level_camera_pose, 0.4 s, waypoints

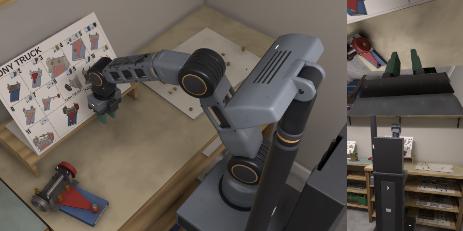R -222 1017 876, -7 100 -3, 67 7 74, 28. Base. Camera 1186, 0 76 65, 100 0 0
R445754469493600497567507574028 B500500500

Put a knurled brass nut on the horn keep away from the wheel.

R455755488496600500526501596028
